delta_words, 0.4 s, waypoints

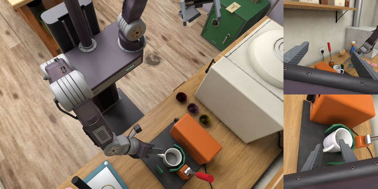R 69 876 142, 68 73 5, 65 -58 -49, 43. L 227 520 558, -3 7 -100, -97 23 4, 110. Camera 1029, 0 90 43, 100 -1 0

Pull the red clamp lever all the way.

R right 23 up 51 near 5 tipnear 32 ccw 32 tipleft 5 L right 0 tipaway 0
